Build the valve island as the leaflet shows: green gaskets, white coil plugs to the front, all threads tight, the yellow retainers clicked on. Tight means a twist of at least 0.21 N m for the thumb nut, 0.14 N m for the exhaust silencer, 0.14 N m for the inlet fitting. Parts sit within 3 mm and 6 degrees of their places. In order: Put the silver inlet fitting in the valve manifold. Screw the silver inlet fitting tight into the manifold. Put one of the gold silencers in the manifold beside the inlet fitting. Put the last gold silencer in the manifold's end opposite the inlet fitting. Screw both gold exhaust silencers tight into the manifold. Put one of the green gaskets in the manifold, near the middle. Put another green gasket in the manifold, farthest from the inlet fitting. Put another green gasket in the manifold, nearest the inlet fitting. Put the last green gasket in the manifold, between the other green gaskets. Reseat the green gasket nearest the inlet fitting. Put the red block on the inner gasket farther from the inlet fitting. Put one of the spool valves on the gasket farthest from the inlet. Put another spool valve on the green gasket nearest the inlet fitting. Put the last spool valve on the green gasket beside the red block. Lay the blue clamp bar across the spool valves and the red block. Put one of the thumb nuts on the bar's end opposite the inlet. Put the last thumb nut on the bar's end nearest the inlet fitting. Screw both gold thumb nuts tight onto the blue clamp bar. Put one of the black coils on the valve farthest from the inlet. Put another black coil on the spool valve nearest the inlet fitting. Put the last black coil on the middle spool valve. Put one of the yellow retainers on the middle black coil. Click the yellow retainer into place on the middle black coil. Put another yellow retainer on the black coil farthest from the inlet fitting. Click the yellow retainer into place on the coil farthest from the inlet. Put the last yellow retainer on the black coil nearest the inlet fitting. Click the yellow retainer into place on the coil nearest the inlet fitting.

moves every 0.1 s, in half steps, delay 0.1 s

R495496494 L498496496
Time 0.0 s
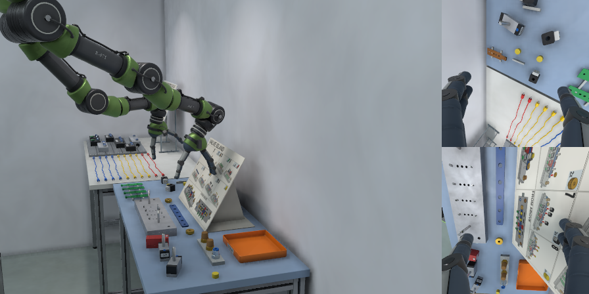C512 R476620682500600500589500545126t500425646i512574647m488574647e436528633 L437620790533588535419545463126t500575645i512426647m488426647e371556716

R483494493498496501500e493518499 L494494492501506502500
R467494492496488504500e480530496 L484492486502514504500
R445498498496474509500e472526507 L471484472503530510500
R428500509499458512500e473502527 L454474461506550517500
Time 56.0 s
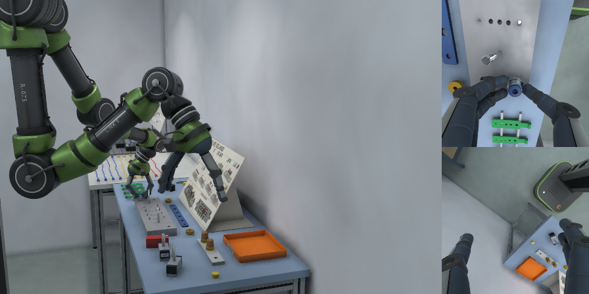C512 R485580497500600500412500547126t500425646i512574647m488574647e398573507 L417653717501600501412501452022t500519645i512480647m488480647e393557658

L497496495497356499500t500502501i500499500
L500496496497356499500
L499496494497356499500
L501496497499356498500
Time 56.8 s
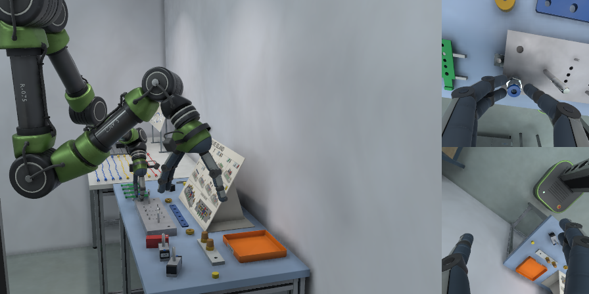C512 R485580497500600500412500547126t500425646i512574647m488574647e398573507 L417653716500600500541500409024t500521646i512480647m488480647e383559660

hold
hold
Lt500496500i500505500m500504500
Lt500495500m500505500
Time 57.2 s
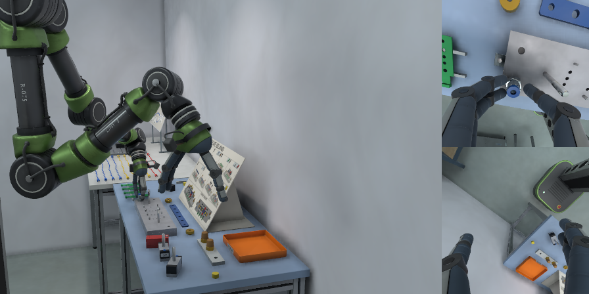C512 R485580497500600500412500547126t500425646i512574647m488574647e398573507 L417653716500600500542500409023t500521646i512480647m488480647e383559659

Lt500495500i500505500m500505500
L496498497500502500500t500495500i500506500m500505500
Lt500495500i500506500m500502500
L498498496500508500500t500495500i500506500m500500499
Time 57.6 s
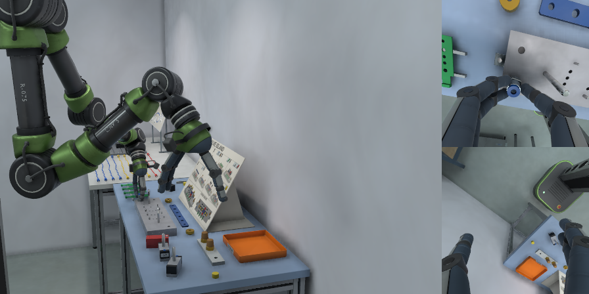C512 R485580497500600500412500547126t500425646i512574647m488574647e398573507 L417653716500600500541500409013t500515646i512486647m488484647e383559660

L498498496502536499500t500489495i500508496m500509496
L498498496503570501500t500479489i500517492m500517493
L496498497501596502500t500475485i500522489m500521491
L497498499501606502500
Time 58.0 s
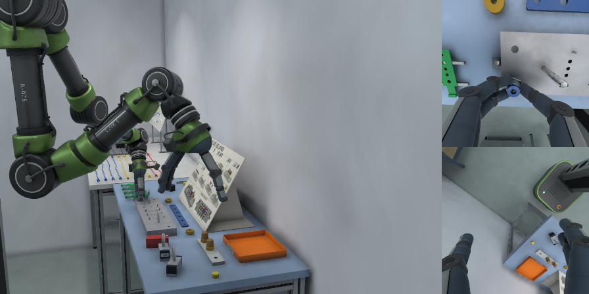C512 R485580497500600500412500547126t500425646i512574647m488574647e398573507 L417653716500600501509501400010t500513645i512486647m488485646e386556662

L497498499498608501500t500475485i500523488m500522490
L497496499498610501500t500474485i500524488m500523490
L496496500498610501500t500473484i500524487
L496496500499608503500
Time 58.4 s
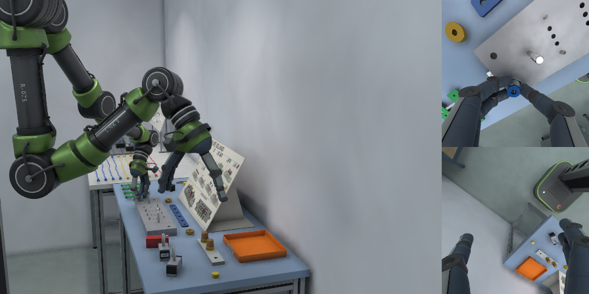C512 R485580497500600500412500547126t500425646i512574647m488574647e398573507 L416653716501600501446501416010t500513644i512486647m488486646e391554664

L497496499499592503500i500525487
L497496499501574502500
L498496501501562502500t500475486i500523488m500521491
L498496501501558502500t500480490i500519491m500517493
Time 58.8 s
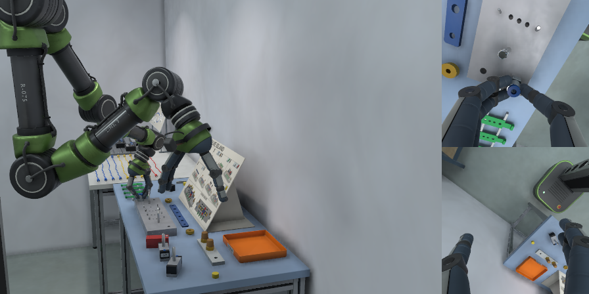C512 R485580497500600500412500547126t500425646i512574647m488574647e398573507 L416653716501600501412501452010t500513644i512486647m488486646e392557658

L498496501499556503500t500481490i500518491m500516493
L498496501499556503500t500479489i500520490m500517493
L498496501501556502500t500478488m500518492
L498496501501556502500t500479489m500517493
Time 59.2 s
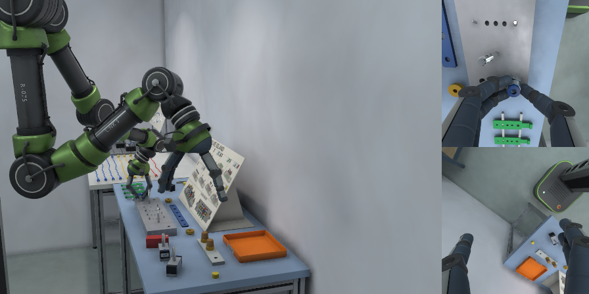C512 R485580497500600500412500547126t500425646i512574647m488574647e398573507 L416653717501600500401501484010t500513645i512486647m488486646e391560653

L498496501501556502500t500478489i500521490m500518493
L498496501501552502500t500475486i500523488m500520491
L498496501501538502500t500473484i500526486m500523489
hold
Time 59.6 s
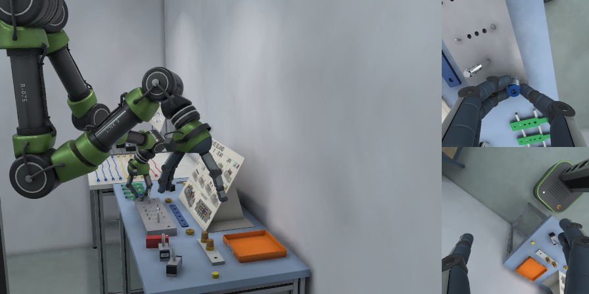C512 R485580497500600500412500547126t500425646i512574647m488574647e398573507 L416653717501600500401501515010t500513644i512486647m488486646e389563648

hold
L499498498500500500500m500522490
L499498498500498500500
hold
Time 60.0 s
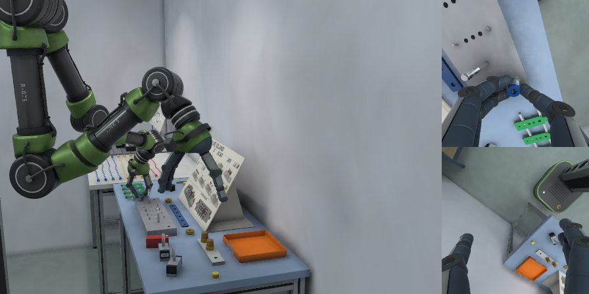C512 R485580497500600500412500547126t500425646i512574647m488574647e398573507 L416653717501600500401501517010t500513644i512486647m488486646e389563647

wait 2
Lt500478488i500522489m500518492
L497496499500498504500t500491497i500509497m500507498
Lt500501500i500499500m500499500
L499496498500490504500t500502500i500498500m500498500
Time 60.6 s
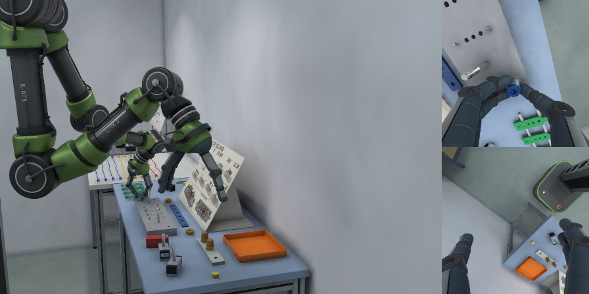C512 R485580497500600500412500547126t500425646i512574647m488574647e398573507 L416653717500600500401500516011t500514645i512485647m488485646e389563648

L499496498499460503500t500503500i500497500m500497500
L501498497500424500500t500504500i500495500m500496500
L498498496500398500500t500505500i500495500m500496500
L497498495500390500500
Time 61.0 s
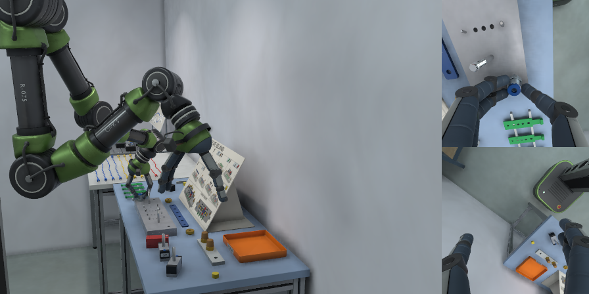C512 R485580497500600500412500547126t500425646i512574647m488574647e398573507 L416653717500600501402500480020t500518645i512481647m488482646e392559654

L498498496500388500500m500498500
L498498496500394500500
L498496496498426501500t500501500
L498496496497462499500i500500499
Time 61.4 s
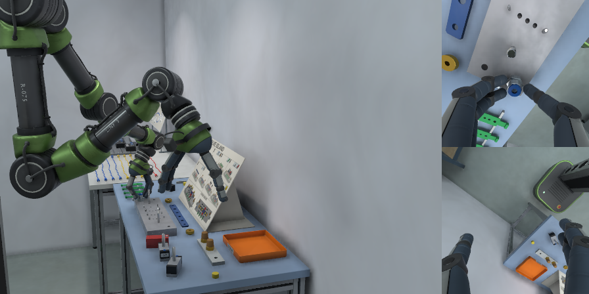C512 R485580497500600500412500547126t500425646i512574647m488574647e398573507 L416653717499600501432500427024t500521645i512479647m488480646e393554663

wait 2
L498498496500500500500
hold
Lt500497500i500503500m500504500
Li500504500m500505500
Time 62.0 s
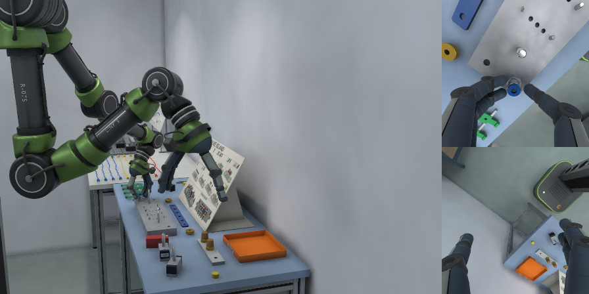C512 R485580497500600500412500547126t500425646i512574647m488574647e398573507 L416653716499600500436499423025t500521645i512479646m488480646e393553664

L498498496502502499500t500496500i500504500
Lt500496500i500504500m500505500
Li500504500m500505500
L499496498500502500500t500496500i500504500m500505500
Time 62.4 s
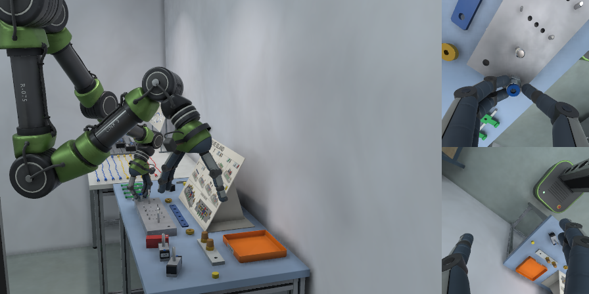C512 R485580497500600500412500547126t500425646i512574647m488574647e398573507 L416653716500600500435500424016t500517645i512484646m488485647e393554663

L499498498500506500500t500496501i500505500m500500499
L499498498500518500500t500501500i500501500m500502499
L499498498500534500500t500490496i500508497m500510496
L496498497500546500500t500480489i500516492m500518492
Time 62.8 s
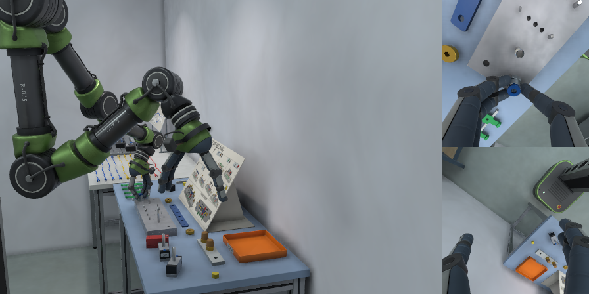C512 R485580497500600500412500547126t500425646i512574647m488574647e398573507 L416653716500600500430500428013t500516646i512486647m488486647e393554662

L496498497500552500500t500478489i500518492m500519492
L498498496500554500500t500476487i500521490m500521491
L498496496500556500500t500475485i500524488m500523489
L498496496498556501500t500473484i500525487m500524488
